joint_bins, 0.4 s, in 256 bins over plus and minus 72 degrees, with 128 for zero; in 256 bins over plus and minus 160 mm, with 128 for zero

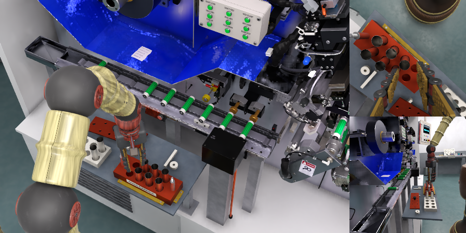R joints -35 13 37 98 0 32 -27, 445 287 129, 0 0 -100, -88 47 0, 36. Torso joints 260. Base. Camera -29 -457 1428, 42 47 -78, 73 -68 -2

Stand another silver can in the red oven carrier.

112 134 123 119 128 136 144 70 128 128 128 128
